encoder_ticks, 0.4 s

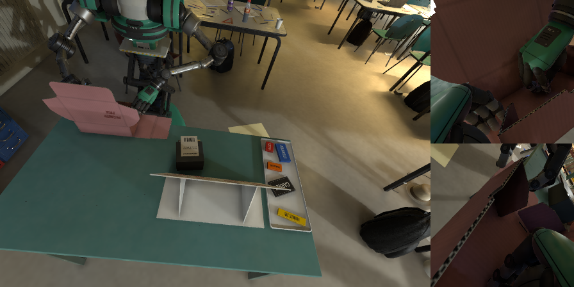R joints 57 27 -55 77 79 -62 -67, 572 -46 796, 27 2 -96, -6 100 1, 0, tips 9 42 122, 21 40 122, 3 52 126, -12 51 122, -28 53 109. L joints 40 60 -58 122 23 -35 67, 483 87 838, 18 -44 -88, -94 20 -29, 39, tips 14 -21 124, 21 -78 125, 4 -72 125, -12 -73 122, -27 -75 109. Torso joints 231. Base. Camera 1220 448 1557, -62 6 -78, -7 99 13
2700,2361,1424,2926,2942,1343,1281,0,9,42,122,21,40,122,3,52,126,-12,51,122,-28,53,109,2498,2729,1384,3439,2311,1653,2808,39,14,-21,124,21,-78,125,4,-72,125,-12,-73,122,-27,-75,109,231,0,0,2048

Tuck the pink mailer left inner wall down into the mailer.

2693,2360,1421,2918,2943,1347,1274,0,9,42,122,27,52,126,3,50,126,-12,51,122,-27,54,109,2522,2766,1370,3443,2338,1676,2808,50,15,-15,124,21,-80,126,4,-80,125,-12,-80,122,-27,-82,109,231,0,0,2048
